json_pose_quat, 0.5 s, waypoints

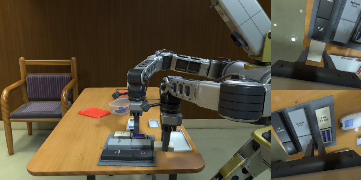R 485 -62 67, 0 0 -100, -17 -99 0, 13. L 405 75 64, 10 -2 -99, -16 -99 0, 45. Base. Camera 594 825 438, -11 -97 -23, -99 12 0
{"right": {"position": [0.485, -0.062, 0.067], "rotation": [0.002, -0.996, 0.084, -0.001], "gripper": 0.013}, "left": {"position": [0.405, 0.075, 0.064], "rotation": [0.005, 0.995, -0.080, 0.051], "gripper": 0.045}, "base": [0.000, 0.000, 0.000]}

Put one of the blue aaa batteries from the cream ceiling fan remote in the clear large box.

{"right": {"position": [0.476, -0.091, 0.037], "rotation": [0.003, -0.996, 0.084, 0.000]}, "left": {"position": [0.405, 0.074, 0.064], "rotation": [0.005, 0.995, -0.084, 0.051], "gripper": 0.035}}
